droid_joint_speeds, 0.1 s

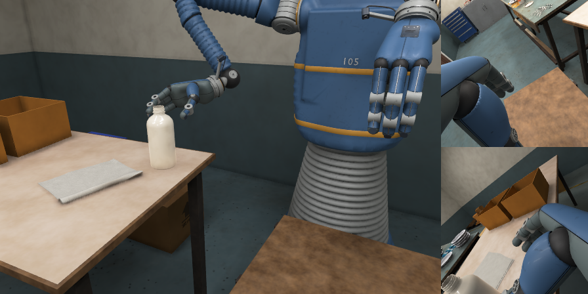R joints 126 58 -4 140 -12 92 44, 551 -533 898, 92 15 -37, 15 -99 -3, 110, tips 26 7 198, 37 143 200, 7 143 200, -22 144 194. L joints 142 29 39 129 70 49 -78, 585 155 988, 0 0 -100, -100 0 0, 154, tips 26 17 196, 37 -167 198, 7 -168 200, -22 -169 194. Torso joints 220. Camera 1422 198 1209, -80 -47 -37, -50 86 -2

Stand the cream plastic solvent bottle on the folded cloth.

[-0.31, -0.02, 0.12, -0.07, -0.36, 0.18, 0.06, 0.28, 0.000, 0.000, 0.000, 0.000, 0.000, 0.000, 0.000, 0.000, 0.000, 0.000, 0.000, 0.000, 0.00, 0.00, 0.00, 0.00, 0.00, 0.00, 0.00, 0.00, 0.000, 0.000, 0.000, 0.000, 0.000, 0.000, 0.000, 0.000, 0.000, 0.000, 0.000, 0.000, 0.000]
